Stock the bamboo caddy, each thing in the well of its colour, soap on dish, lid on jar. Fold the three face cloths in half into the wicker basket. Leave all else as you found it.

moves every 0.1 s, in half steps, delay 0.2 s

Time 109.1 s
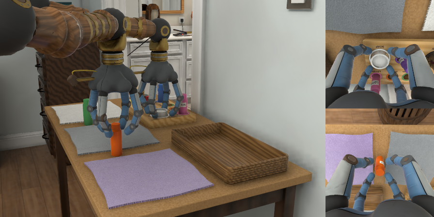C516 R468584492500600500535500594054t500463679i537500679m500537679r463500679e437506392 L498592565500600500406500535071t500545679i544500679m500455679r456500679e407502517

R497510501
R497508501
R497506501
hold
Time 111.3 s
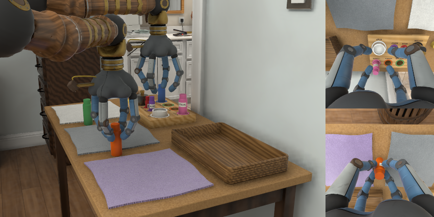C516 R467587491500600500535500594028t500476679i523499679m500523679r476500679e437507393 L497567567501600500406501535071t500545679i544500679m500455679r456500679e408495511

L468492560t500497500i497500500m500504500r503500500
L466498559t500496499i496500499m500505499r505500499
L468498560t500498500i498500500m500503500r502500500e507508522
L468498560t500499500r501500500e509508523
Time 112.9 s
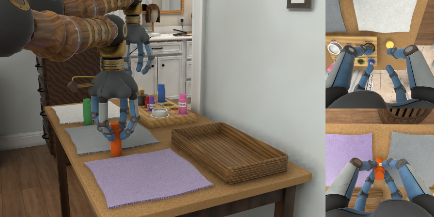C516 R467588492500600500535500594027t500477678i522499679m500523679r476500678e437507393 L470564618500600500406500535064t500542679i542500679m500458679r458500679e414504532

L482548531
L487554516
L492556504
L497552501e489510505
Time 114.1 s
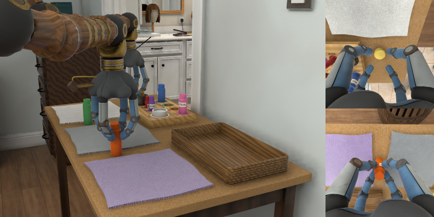C516 R467588492500600500535500594027t500477678i522499679m500523679r476500678e437507393 L466589627500600500406500535064t500542679i542500679m500458679r458500679e408513540

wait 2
Rr514501493
L497500501
L497504501
L497508501
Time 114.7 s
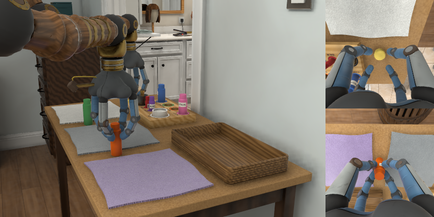C516 R467588492500600500535500594027t500477678i522499679m500523679r476500678e437507393 L466590627500600500406500535064t500542679i542500679m500458679r458500679e408513540

L497510501
L496510502
L496510502
L497510501
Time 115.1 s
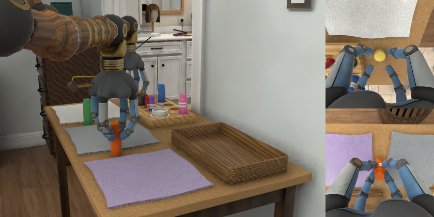C516 R467588492500600500535500594027t500477678i522499679m500523679r476500678e437507393 L466592627500600500406500535064t500542679i542500679m500458679r458500679e408513541

L497510501e506498502
L497510501
L497510501
L497510501
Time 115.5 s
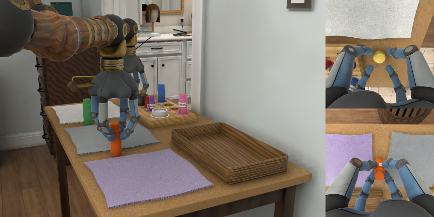C516 R467588492500600500535500594027t500477678i522499679m500523679r476500678e437507392 L466595627500600500406500535064t500542679i542500679m500458679r458500679e408514541

L497510501
L497510501
L496510502
L496508502
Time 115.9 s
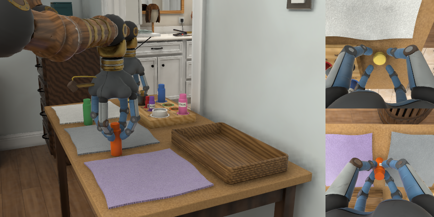C516 R467587492500600500535500594027t500477678i522499679m500523679r476500678e437507392 L466597627500600500406500535064t500542679i542500679m500458679r458500679e407514541

L497506501
L497504501
hold
hold
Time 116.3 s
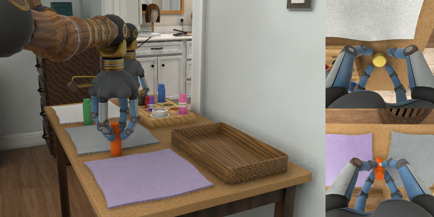C516 R467588492500600500535500594027t500477678i522499679m500523679r476500678e437507392 L465599627500600500406500535064t500542679i542500679m500458679r458500679e407515542

Lt500498500i499500500m500503500r502500500
Lt500495500i495500500m500506500r505500500
Lt500495500r505500500
Lt500495500i495500500m500506500r505500500
Lt500495500i495500500m500506500r505500500
Lt500495500i495500500m500506500r505500500
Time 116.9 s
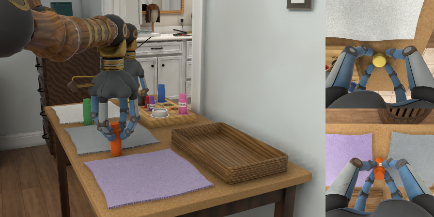C516 R467588492500600500535500594027t500477678i522499679m500523679r476500678e437507392 L465599627500600500406500535054t500537679i538500679m500463679r463500679e407515542

Lt500495500i495500500m500506500r505500500
Lt500495500i495500500m500506500r505500500
Lt500495500i495500500m500506499r505500500
Lt500495500i495500500m500507499r505500500
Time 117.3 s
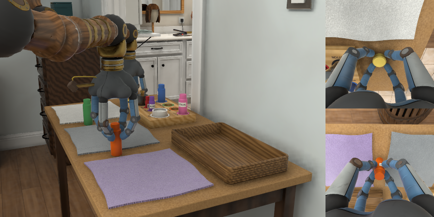C516 R467588492500600500535500594027t500477678i522499679m500523679r476500678e437507392 L465599627500600500406500535042t500531679i533500679m500469679r468500679e407515542

Lt500500499i495500500m500501499r501500500
Lt500498499i499500500m500503499r502500499
Lt500494497i494500497m500508496r507500496
Lt500490496i489500495m500514494r513500494
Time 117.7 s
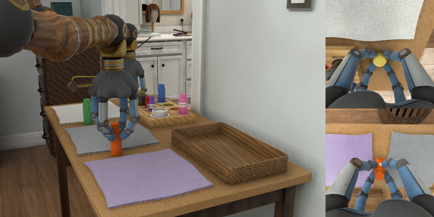C516 R467588492500600500535500594027t500477678i522499679m500523679r476500678e437507392 L465599627500600500406500535039t500530679i529500680m500471680r470500680e407515542

hold
Li490500495
Lt500491496i490500495
hold
hold
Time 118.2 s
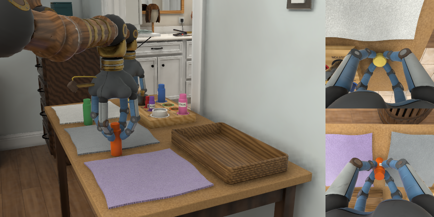C516 R467588492500600500535500594027t500477678i522499679m500523679r476500678e437507392 L465599627500600500406500535037t500528679i528500679m500472679r472500679e407515542

L497496501
L497494501
L498488499
L497482501
L497476501
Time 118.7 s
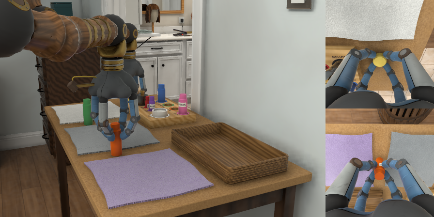C516 R467588492500600500535500594027t500477678i522499679m500523679r476500678e437507392 L465598627500600500406500535037t500528679i528500679m500472679r472500679e407515541

L497468501
Ri485502492m499485492 L499460502e513484494
L499456502e516482494
L498450499e515482495
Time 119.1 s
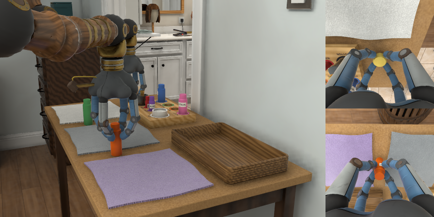C516 R467588492500600500535500594027t500477678i522499679m500523679r476500678e437507392 L465592627500600500406500535037t500528679i528500679m500472679r472500679e408513540

L497444501e515484495
L498440499i489500495m499514494r512500495e518482495
L501440496t500489495i487500494m499516492r514500494e518482495
L506442487t500488495i486500493m499517492r515500493e515480491
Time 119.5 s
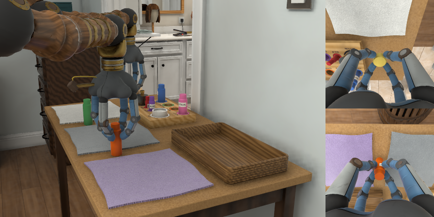C516 R467588492500600500535500594027t500477678i522500679m499523679r476500678e437507393 L465581627500600500406500535037t500528679i528500679m500472679r472500679e411510538

L511448476e513478484
L518462462m500517492e508480477
L523476450t500489495
L526488445
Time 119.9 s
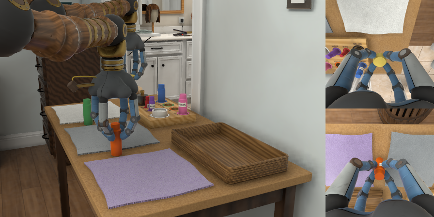C516 R467587492500600500535500594027t500477678i522500679m499523679r476500678e437507393 L468569623500600500406500535036t500528679i528500678m500472679r472500679e412506533

L527496444
L527500444e497486472
L526500445
L526498445
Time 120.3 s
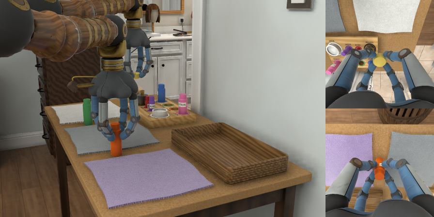C516 R467588491500600500535500594027t500477678i522500679m499523679r476500678e437507393 L474567611500600501406500535036t500528679i528500678m500472679r472500679e411504527

L527498444
L527498444498500499500e499486476
L526498443e499484476
L527498444e499486480
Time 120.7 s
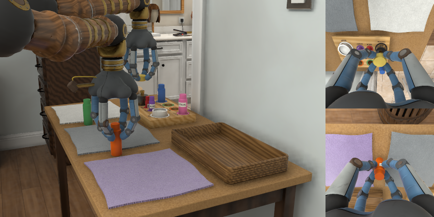C516 R467588492500600500535500594027t500477678i522500679m499523679r476500678e437507393 L481567598500600501406500535036t500528679i528500678m500472679r472500679e410501521

L526498445e498486482
L526498445e500486481
L527498444e502486482
L526498443e501486484
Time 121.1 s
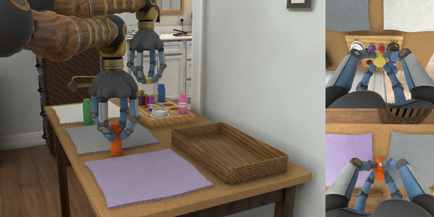C516 R467588491500600500535500594027t500477678i522500679m499523679r476500678e437507393 L487567586500600500406500534036t500528679i528500678m500472679r472500679e409499516

L526500445e502486487
L525506447e502488489
L524514449i486501494r515499494
L517526459
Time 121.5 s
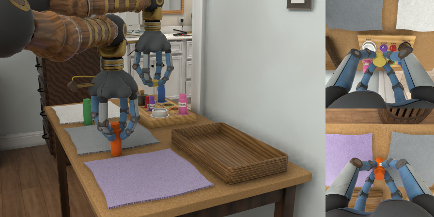C516 R467588491500600500535500594027t500477678i522500679m499523679r476500678e437507393 L494568573500600500406500534036t500528679i528500678m500472679r472500679e408496512

L510538473
L504544486
L501542496
L497538501
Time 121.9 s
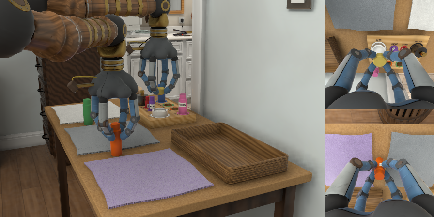C516 R467588491500600500535500594027t500477678i522500679m499523679r476500678e437507393 L498575565500600500406500535036t500528679i528500679m500472679r472500679e408497513

L496532502e503504509
L497524501
L497514501
L496510502
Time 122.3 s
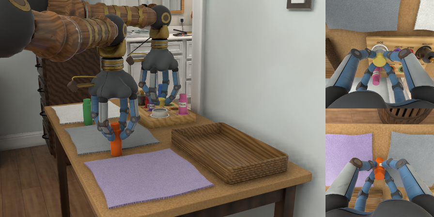C516 R467587492500600500535500594027t500477678i522500679m499523679r476500678e437507393 L498583565500600500406500535036t500528679i528500679m500472679r472500679e407499515

Rt499508496i485501492m500484491r514502493 L497504501
hold
hold
hold
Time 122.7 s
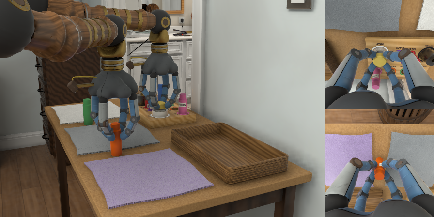C516 R467588491500600500535500594027t500477678i522500679m500523679r476500678e437507393 L498585565500600500406500535036t500528679i528500679m500472679r472500679e407500515

hold
L496500502
L496502502
L496504502
L497506501
L497506501
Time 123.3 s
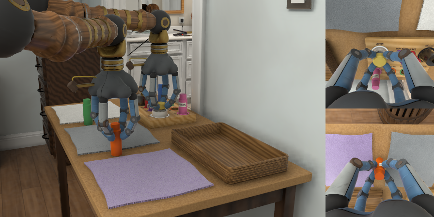C516 R467588492500600500535500594027t500477678i522500679m500523679r476501678e437507393 L498586565500600500406500535036t500528679i528500679m500472679r472500679e407500515

L497506501
L497506501
L497506501
L496508502
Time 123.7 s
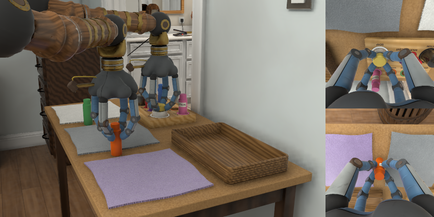C516 R467588492500600500535500594027t500477678i522500679m500523679r476501678e437507393 L498588565500600500406500535036t500528679i528500679m500472679r472500679e407501516

L497498501
hold
hold
hold
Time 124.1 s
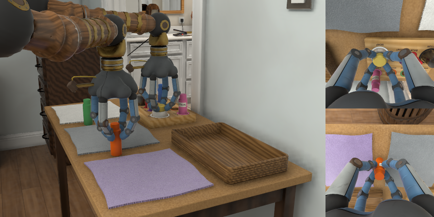C516 R467588491500600500535500594027t500477678i522500679m500523679r476501678e437507393 L498587565500600500406500535036t500528679i528500679m501472679r472500679e407501516

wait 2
Lt500492497i491500496m500511496r510500496
Lt500498499i498500499m500503499r502500499
Lt500501500i501500500m500499500r499500500
Lt500501500i501500500m500499500r499500500
Lt500502500i502500500m500498500r498500500
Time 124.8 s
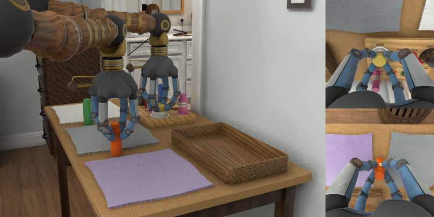C516 R467588492500600500535500594027t500477678i522500679m500523679r476501678e437507393 L498587565500600500406500535037t500529680i529500679m501472680r471500679e407501516

Lt500502500i502500500m500497500r498500500
Lt500507499i507500499m500492499r493500499
Lt500508499i509500499m500490499r489500499
Li507500500m499493499
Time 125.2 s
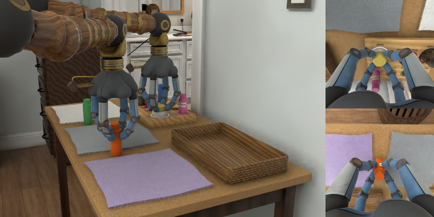C516 R467588491500600500535500594027t500477678i522500679m500523679r476501678e437507393 L498588565500600500406500535043t500531680i531500679m501469679r470500679e407501516

L496498502r495500501
Lr499500501
Lr501500500
hold
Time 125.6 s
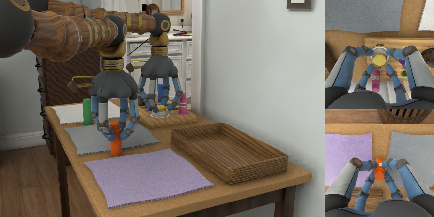C516 R467588492500600500535500594027t500477678i522500679m500523679r476501678e437507393 L498588565500600500406500535058t500539679i539500679m500461678r460500679e407501516

Lr501500500
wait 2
L497496501
L497492501
L497486501
L497478501
L497470501
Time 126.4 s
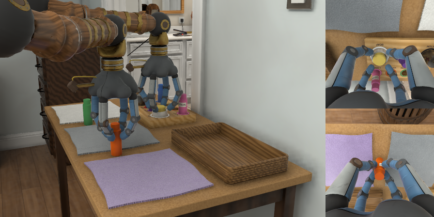C516 R467588492500600500535500594027t500477678i522500679m500523679r476501678e437507393 L498587565500600500406500535058t500539679i539500679m500461678r461500679e407501515

L498462499
L500456500
L497450501e511478490
L493446500e509478487
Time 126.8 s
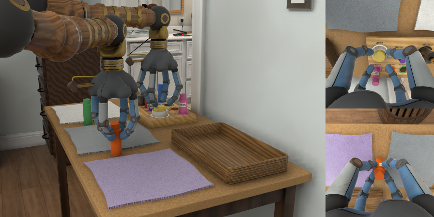C516 R467588492500600500535500594027t500477678i522500679m500523679r476501678e437507393 L498580565500600500406500535058t500539679i539500679m500461678r461500679e407499514

L484446499e501484484
R497496501 L469454499e492494480
R497492501 L455464499t500498500i498500500m500502501r502500500e479500477
R497486501 L445480500t500497499i496500498m500503499r505500498e472510477
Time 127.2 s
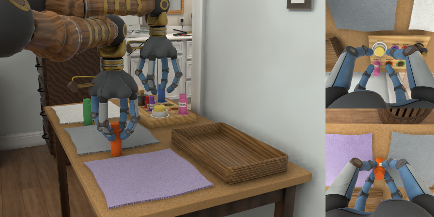C516 R467588491500600500535500594027t500477678i522500679m500523679r476501678e437507393 L496568564501600500406501535058t500539679i539500679m500461678r461500679e406496509

R497480501 L439490498t500499500i500499500m500500501r501500500e467516478
R497474501 L437498497t500499499i498500499m500502499r503500499e463518480
R499468502 L439500498t500496499i494500499m500507498r506500498e462516482
R498460503 L439500498t500501500i501500500m501500500r499500500
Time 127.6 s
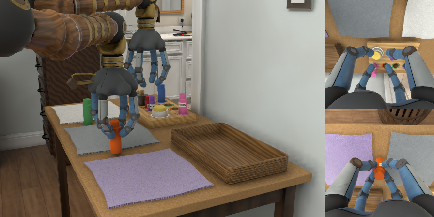C516 R467584491500600500535500594027t500477678i522500679m500523679r476501678e437506392 L484564564501600500406501535055t500537678i537500678m500463679r464500678e397499503

R497454501t499508496m499484492r514501494 L436500499t500498500i497500499m500504499r503500499
R497446501 L436500499t500502501i503500501m500497501r496500501
R499442502 L437498497i502500501m500498501r498500501
R500438507 L437498497e462510482
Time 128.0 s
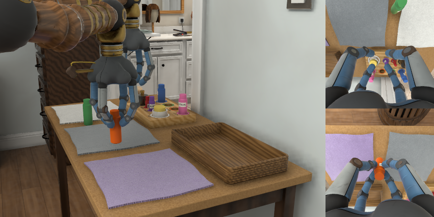C516 R467575491500600500535500594027t500477678i522500678m499523679r476500679e439504391 L471565563501600500406501535050t500536678i535500677m500466678r466500678e387504499

R505436515 L439500498e463508483
R512442529e550480523 L439500498e469494475
R518452545e572464533 L439500498e480468458
R525468557e569474548 L439498498e487450451
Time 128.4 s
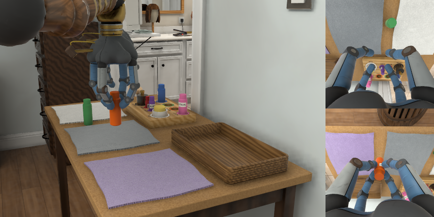C516 R468562494500600500535500594027t500477678i522500678m499523679r476500679e446501394 L457565563501600500406501535053t500537679i537500678m500464679r464500678e377505494

R528484564e559486556 L439498498e484456456
R528494566e566472556 L439500498e486456460
R528496566e564470556 L442504498e481468466
R530496567e547486560 L447510497e477484477
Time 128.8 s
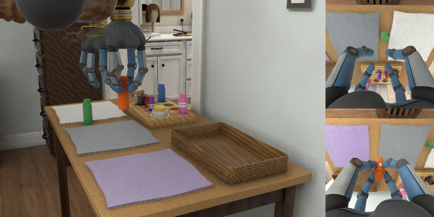C516 R474556506499600500535500594027t500477678i522500678m499523679r476500679e462495406 L444565562501600500406501535053t500537679i537500678m500464679r464500679e373496484

R531498566 L457518500e487480480
R528498566t499508496r515501492 L474526500e504474483
R528498566 L488528500e506488494
R530498567 L496524499e502502501
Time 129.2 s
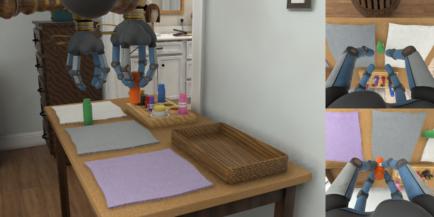C516 R482556521499600499535501594027t500477678i522500678m499523679r476500679e471493421 L434568561501600500406501535053t500537679i537500678m500464679r464500679e370491479

R530498567 L496518502
R528498566 L497512501
R528498566
R528498566 L497500501
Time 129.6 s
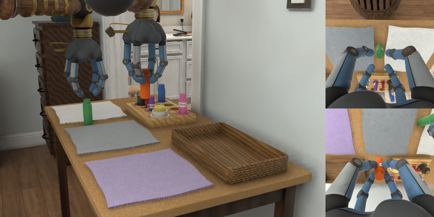C516 R489556536499600499535501594027t500477678i522500678m499523679r476500679e477492435 L433573561500600500406500535053t500537679i537500678m500464679r464500679e370492480

R528498566 L497500501
R531498566e519482563
R531498566e518480564
R530498567e514482566
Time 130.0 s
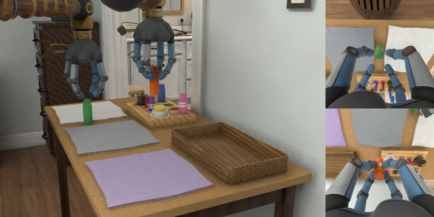C516 R496556550499600499535501594027t500477678i522500678m499523679r476500679e481489450 L433574561500600500406500535053t500537679i537500678m500464679r464500679e370492480

R528498566
R528496566
R529498565
R529500565
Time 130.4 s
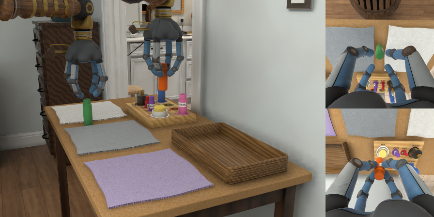C516 R503556565499600499535501594027t500477678i522500678m499523679r476500679e484485466 L434574561500600500406500535053t500537679i537500678m500464679r464500679e370492480

R529508562
R525520557
R520534546
R512544529t499508496i486501493m501484492
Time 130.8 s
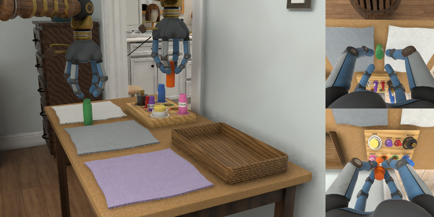C516 R510558579499600499535501594027t500477678i522500678m499523679r476500679e483482481 L433574561500600500406500535053t500537679i537500678m500464679r464500679e369492480

R506550513
R501550503
R497544501
R498536499
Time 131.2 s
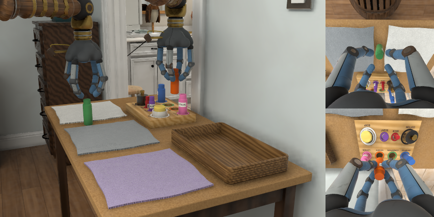C516 R512568585499600499535501594027t500477678i522500679m500523679r477500679e480485487 L433574561500600500406500535053t500537679i537500678m500464679r464500679e369492479

R497528501
R497522501
R497514501
R497508501
